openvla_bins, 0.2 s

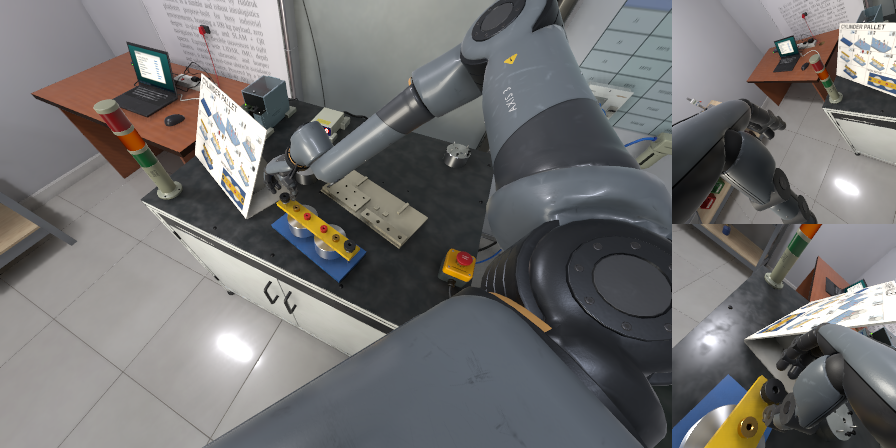R -147 -91 718, 1 59 81, -84 -43 32, 45, tips 17 15 124, 26 77 125, 6 77 125, -13 40 66. L -525 7 137, 0 58 81, 48 71 -51, 96, tips 17 13 122, 29 -106 123, 6 -107 125, -18 -107 121. Base. Head -28 54. Camera 668, 0 -58 -81

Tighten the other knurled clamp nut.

128 132 133 128 129 127 100 128 129 128 127 126 128 128 126 128 128 128 128 128 128 128 128 128 128 255 128 128 128 128 128 128 128 128 128 128 128 128 128 128 128 128 128
